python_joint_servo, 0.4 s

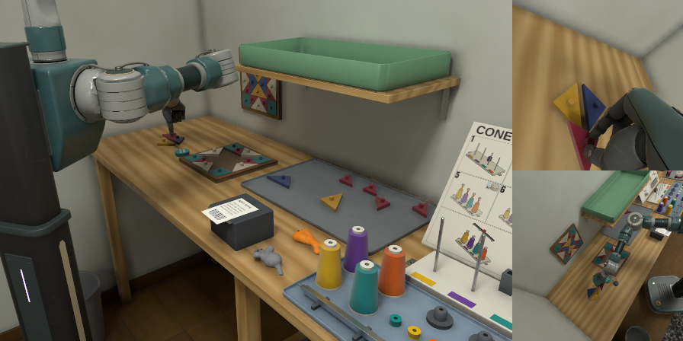R joints 92 19 -107 79 63 -47 54, 666 45 77, 1 1 -100, 93 37 2, 1, tips 15 34 124, 17 57 126, 7 44 66, -10 41 58, -21 40 53. Torso joints 653. Base. Camera -732 -727 558, 88 28 -39, 29 -96 -3
arm.servo_j([1.607, 0.327, -1.868, 1.384, 1.108, -0.825, 0.936])
arm.gripper.move(0.001)
arm.move_thumb(0.015, 0.034, 0.124)
arm.move_index(0.017, 0.057, 0.126)
arm.move_middle(0.007, 0.044, 0.066)
arm.move_ring(-0.010, 0.041, 0.058)
arm.move_little(-0.021, 0.040, 0.053)
torso.move(0.653)
base.move(0.000, 0.000, 0.000)

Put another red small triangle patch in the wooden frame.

arm.servo_j([1.670, 0.516, -1.932, 1.574, 0.959, -1.096, 1.466])
arm.gripper.move(0.000)
arm.move_thumb(0.016, 0.045, 0.122)
arm.move_index(0.018, 0.047, 0.123)
arm.move_middle(0.007, 0.045, 0.063)
arm.move_ring(-0.010, 0.042, 0.056)
arm.move_little(-0.022, 0.041, 0.051)
torso.move(0.646)
